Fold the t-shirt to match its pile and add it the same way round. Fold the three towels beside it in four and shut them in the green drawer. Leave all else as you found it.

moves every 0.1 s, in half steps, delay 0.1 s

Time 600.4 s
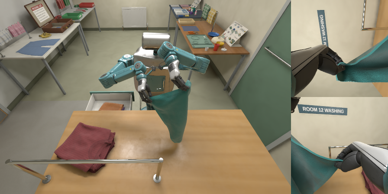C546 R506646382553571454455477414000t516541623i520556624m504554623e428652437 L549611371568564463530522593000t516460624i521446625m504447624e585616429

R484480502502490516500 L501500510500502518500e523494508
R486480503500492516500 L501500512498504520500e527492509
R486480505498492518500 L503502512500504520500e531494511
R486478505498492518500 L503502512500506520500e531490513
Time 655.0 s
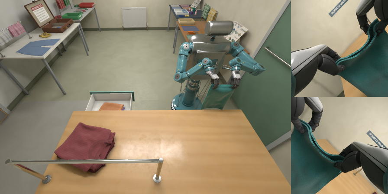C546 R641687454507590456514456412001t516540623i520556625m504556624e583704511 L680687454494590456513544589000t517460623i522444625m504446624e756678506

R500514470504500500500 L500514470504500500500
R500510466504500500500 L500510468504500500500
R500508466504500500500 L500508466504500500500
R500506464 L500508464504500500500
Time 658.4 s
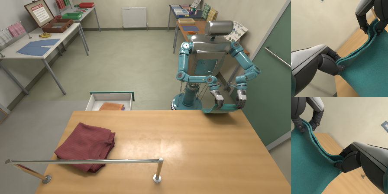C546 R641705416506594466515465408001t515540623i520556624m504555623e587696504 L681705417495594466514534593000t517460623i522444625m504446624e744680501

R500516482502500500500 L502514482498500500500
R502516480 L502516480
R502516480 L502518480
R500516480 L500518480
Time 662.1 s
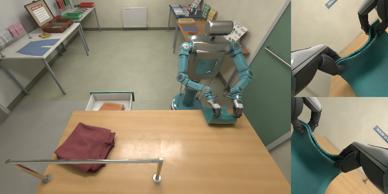C546 R641722408509583445513444418001t516540623i520556625m504555624e589706512 L681722409492584446512555583000t517460623i522444625m504446624e740695507

R498498526492500500500 L500498526492500502500
R500498526492500498500 L500500526492500502500
R500500526492500498500 L500500526492500502500
R500500524492500498500 L500498524492500502500
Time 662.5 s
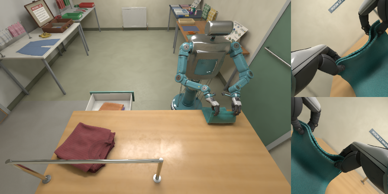C546 R641722414510580440513440421001t516540623i520556625m504555624e587711517 L681722414491580441511560579000t517460623i522444625m504446624e743698511

R498500524492500498500 L500500524492500500500
R500502524492500500500i500488495 L500504524492500500500
R500506524492500500500 L500506524492500500500
R500510524492500498500 L500508522492500502500
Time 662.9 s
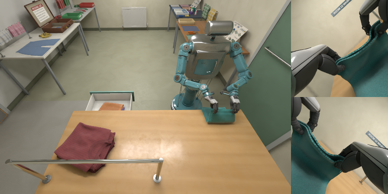C546 R641722418510576436513435425001t516540623i521556625m504556624e586714521 L681722419490577437511564576000t517460623i522443625m504446624e745701514

R500512524492500498500 L500512522492500502500
R500514522492500500500 L500514522492500502500i498513495
R500516522492500500500 L500514522492500500500e506514520
R500514522494500498500 L500514522492500500500e506512518
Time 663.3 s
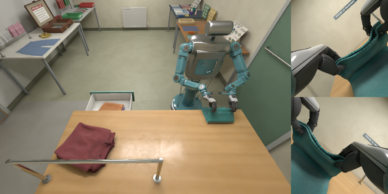C546 R641725423511572432512431429001t516540623i522556625m505556624e585719527 L681724423490573432510569572000t516460623i521443625m504446624e746706519

R500514522494500498500 L500516522494500502500
R500516520494500500500 L500516522494500502500
R500516520494500500500e500512524 L500516520494500500500
R500516518494500498500e496510522 L500516520494500500500
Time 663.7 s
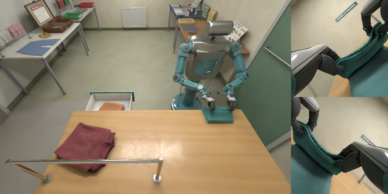C546 R641728428512569429512428432001t516540623i522556625m505556624e586722534 L681727428489569429510572569000t516460623i520443625m504446624e747709523

R500518518492500498500e496508522 L500516518494500500500
R500518518494500500500e496508520 L500516516494500500500
R500514516496500500500e496506516 L500516516494500502500
R500512512496500500500e498506512 L500514512
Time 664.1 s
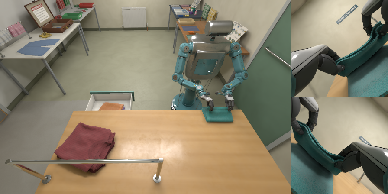C546 R641731432512565425511424436001t516540623i522556625m505556624e585724539 L681731432489565425510576565000t516460623i520443625m504446624e747712528

R500510508 L500510508498500500500
hold
hold
L500500500
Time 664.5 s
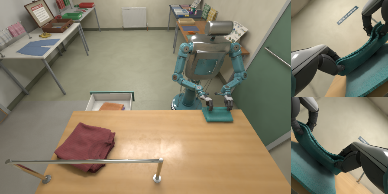C546 R641733433512564424511424436000t516540623i522556625m505556624e585725540 L681732433489565425510576564000t516460623i520443625m504446624e747713529

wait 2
R500500502498500498500 L500502502498500500500
R500502506 L500504506
R500506510498500500500 L500506510498500500500
R500506510498500500500 L500506512498500500500
R500508512496500500500 L498508512496500500500
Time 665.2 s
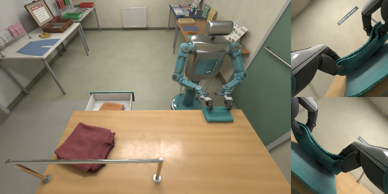C546 R641733434513563424510423437000t516540623i522556625m505556624e585726542 L681733434489564424510577563000t516460623i520443625m504446624e747714530

R498508514496500498500 L498510514496500502500
R498510514496500498500 L500512514496500502500
R500510514496500500500e494502510 L500512514496500500500
R500512514496500500500e488498506 L500512514494500500500
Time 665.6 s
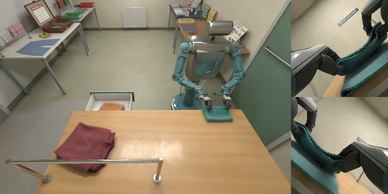C546 R641735437513561422509421440000t516540623i522556625m505556624e586727546 L680735438488561422509579561000t516460623i520443625m504446624e747716534

R498512512494500500500e490500508 L498512514
R500512514494500498500 L500512514496500500500
R500512514496500498500 L500512512494500502500
R500512512496500500500 L502512512494500502500
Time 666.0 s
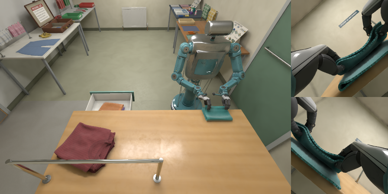C546 R641737440513558420509419443000t516541623i522556625m505556624e584727548 L680737440488559420509581558000t516459623i520443625m504446624e747717536

R500512512494500500500 L500512512494500500500
R500512512494500498500 L500512512494500500500
R500510512494500498500 L500510512494500502500
R500508508494500500500 L500508510
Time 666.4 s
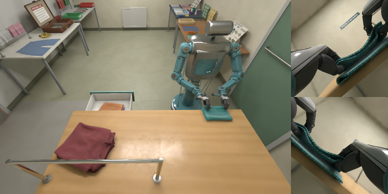C546 R641740442514555418508416446000t516541623i522556625m505556624e585728550 L680740443488555417508583554000t516459623i520443625m504446624e746718538

R500506506 L500506506496500500500
hold
hold
hold
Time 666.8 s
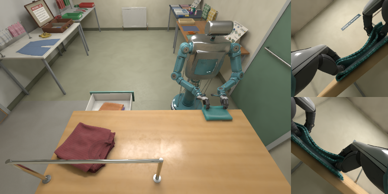C546 R641741444514553416508415448000t516541623i522556625m505556625e584728551 L680741444487553416508585552000t516459623i520443625m504446624e746719539

R500504500 L498502500
R500506502498500500500 L498506500
R500508502 L500508502
R498508502498500500500 L500506504498498500500
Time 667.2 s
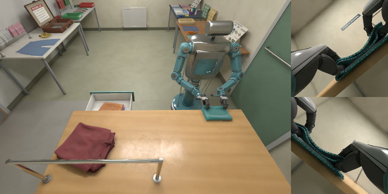C546 R641742444514552416508415449000t516541623i522556625m505556625e584728551 L680742444487553416508585552000t516459623i520443625m504446624e745719539

R498506506496500500500 L500504506496498500500
R500504508 L500504508496500502500
R502502512496500498500 L500504510496500502500
R500502514496500498500 L500502512496500500500
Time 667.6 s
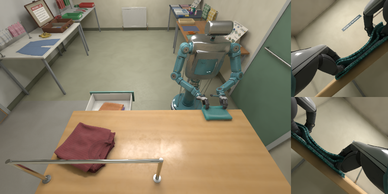C546 R641743445514550415508414451000t516541623i522556625m505556625e583728551 L680743445487550414507586550000t516459623i520443625m504446624e745720540

R500502514496500500500 L500502514494500500500
R500502512496500500500 L502502512
R500504510496500500500 L500502510496500500500
R500504510496500498500 L500502510
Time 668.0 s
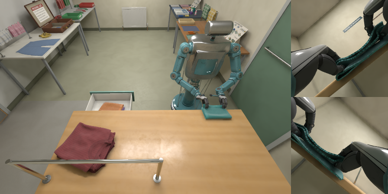C546 R641743448514547413508412453000t516541623i522556625m505556625e582728552 L680743448487547413507588547000t516459623i520443625m504446624e745720541

R500502508 L500502508498500500500
R498502506498500500500 L500502506498500500500
hold
hold
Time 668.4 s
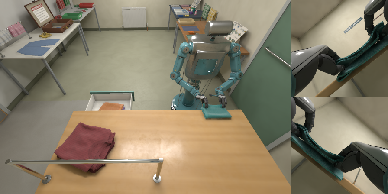C546 R641743449515545412507411455000t516541623i522556625m505556625e581728553 L680743450487546412507589545000t516459623i520443625m504446624e745721542

L500500500
hold
Rt501515494i498488496 Lt501485494i500512495
R500498500t501513495i499490496m500496498 L500498500t501488496i500510496m500503499
R500496500500498500500t501512496i499491497 L498496500498502502500t501490496i500509497
R500496500498498500500t501508498i500494498m500498499 L498496502t500493498i500507498m500501500
R500494502498498500500t500499500i499499499m500502500 L498494502498502500500t499501500i500502499m500497500
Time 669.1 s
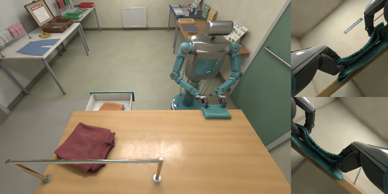C546 R641743449515545412508411455001t516540623i521556625m504556625e581728553 L680743450486545412507589545001t516460623i521443625m504445624e745721542

R500492504498498500500t499491501i500506500m500506500 L498492504498502500500t499509501i500495500m500492501
R498492506t499493501i500503500m500503500 L498492506496502500500t499506501i500498500m500495501
R498492512498498500500t500488501i500509501m500507501 L498494512496502502500t499511501i500492500m501492501
R500492518496500498500t500495500i500503500m500503500 L500492518496502502500t500504500i500497500m500498500
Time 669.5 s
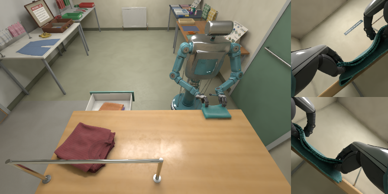C546 R640741450516544412508410457012t515534624i521560625m504561625e580727553 L680741451485543411507590543012t515466624i521440625m504439625e746720542

R500494526494500498500t500492500i500507500m500507500 L500492524496500500500t500508500i500493500m500493500
R500496528494500500500t500499500i500501500m500502500 L500496528496500500500t500501500i500499500m500498500
R500498524496500500500t500494500i500506500m500506500 L500500526496500500500t500506500i500494500m500493500e506498508
R502502520496500500500t500498500i500502500m500502500 L500502520496500500500t500502500i500498500m500498500e504498504
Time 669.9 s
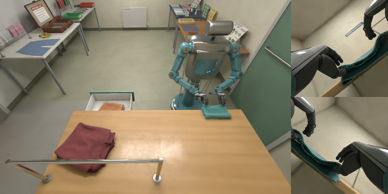C546 R640740456517540410508409460025t515527624i521567626m504567625e578727557 L679740457484540410507592540024t515473624i521434625m504433625e748720545

R502504516496500500500t500493500i500507500m500507500 L500504516496500502500t500507500i500493500m500493500
R500506514496500498500t500498500i500502500m500502500 L498506514496500502500t500502500i500498500m500499500
R498506508t500493500i500507500m500507500 L498506508496500500500t500507500i500493500m500494500
R500508504498500500500t500498500i500502500m500502500 L500508504t500502500i500498500m500499500
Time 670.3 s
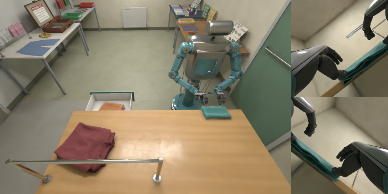C546 R641741459517538409507408463034t515522624i521571625m504572625e577727558 L679741459484538409506593537034t515477624i521429625m504429625e748721546

R502508500496500500500t500493500i500507500m500507500 L500508502498500500500t500507500i500493500m500493500
R502508500t501498500i500502500m500502500 L500510500496500502500t500502500i500499500m500498500
R500512498498500500500t501493500i500507500m500507500 L500512498t501507500i500494500m500493500
R500512498498500500500t500498500i500501500m500501500 L500514496498500500500t501502500i500499500m500499500
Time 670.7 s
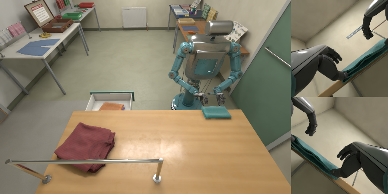C546 R641743459517536408507407465046t515516624i521578626m504578625e578727556 L679743460484535408505594535045t515483624i522423625m504423625e747721546

R500514496498500500500t500493500i500506500m500506500 L500512496t500507500i500493500m500494500
R500514496t500498500i500502500m500501500 L500512496498500500500t500502500i500498500m500499500
R500510494498500500500t500493500i500507500m500507500 L498512496t500507500i500493500m500493500
R500508496t500489500i500511500m500511500 L498508496t500510500i500490500m500489500
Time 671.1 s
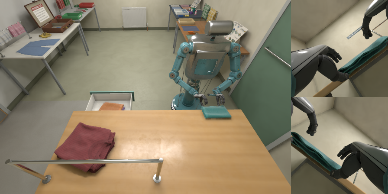C546 R641745458517535408507406466056t515511624i521582626m504582625e579727555 L679746459484534407505594534055t515488624i522418625m504419626e745722545

Rt500488500i500512500m500512500 L500504496t500513500i500487500m500487500
R500502500
hold
hold
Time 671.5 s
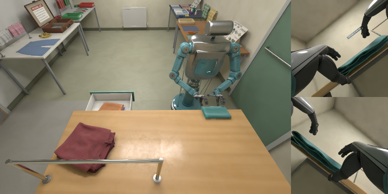C546 R641746458517534408507406466079t515500624i521594626m504594625e579727554 L679746458484534407506594534080t515500624i522406625m504406626e744722545

R500502496 L500502498
R500504492m500501500 L500504494
R502504488 L500504488
R502504486500500498500t500499500i500501500 L500504484m500499500
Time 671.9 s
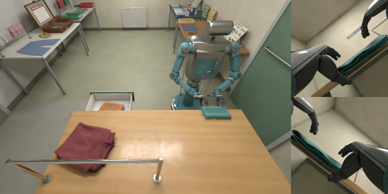C546 R641747456517534408507406466080t515499624i521594626m504594625e579727553 L679747457484534407506594534081t515501624i522406625m504406626e744722544

R500504484 L500504484
R500504482 L500504482500498500500
R500504480 L500502480
R500502480t500501500i500499500m500499500 L500502480t500499500
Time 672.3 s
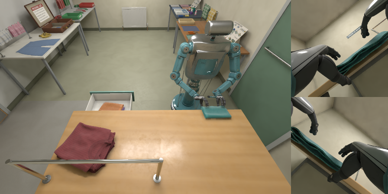C546 R641747453518534408506406466082t515498624i521595626m504595625e581727551 L679747453485534407505594534081t515501624i522406625m504405626e742722543

R500500478t500505501i500498500m500498500 L502502478i499501500m500501500
R500498476t500503500i500499500 L500500478t500498500i499502500m500502500
R500500478t500503500m500499500 L500498478t500496501m500501500
R500498480t500506500i499496500m500498500 L500498480t500498500m500502500
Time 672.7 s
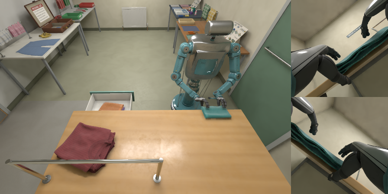C546 R641747448518534408506406466077t515502625i521594626m504593625e582726547 L679748449485534407505594534078t515500624i521407625m504406626e740721540

Rt500502500i500496500m500497500 L502498488t500498500i500501500m500501500
R498498496t500505500i500497500 L500496496t500493500i500505500m500503499
R498496502t500501500m500498500 L500494502t500498500m500504500
R500492504t500503500i500496500m500495500 L502494504t500497500i500505500m500505500
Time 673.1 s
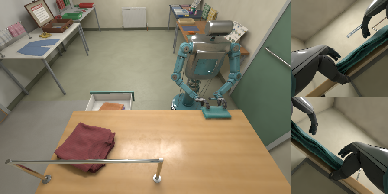C546 R641747446517534408506406466069t515506625i521590626m504590625e583726545 L679747447485534407505594534069t515494625i521411625m504409625e740721538

R500492506t500504500m500495500 L502494506t500497499i500505500m500505500
R498494506t500506500i500494500m500493500 L502494506t500494500i500505500m500507500
R498496508t500503500 L500494508t500497500i500505500m500505500
R500496510t500505500i500494500m500493500 L500494510t500494500i500507500m500507500
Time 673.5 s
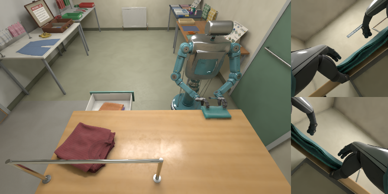C546 R641746447517534408506406466059t515510625i521585626m504584625e582726546 L680746448485534407505594534060t515491624i521416625m504415625e741721539

R500494510i500490500 L500496510t500496500i500505500
R500494510t500506500i500494500m500495500 L500496510t500494500i500505500m500507500
R498496506t500509500i500495500m500495500 L500496508t500491500i501505500
R500496504t500506500i500494500m500495500 L500496504t500494500i501505500m500505500
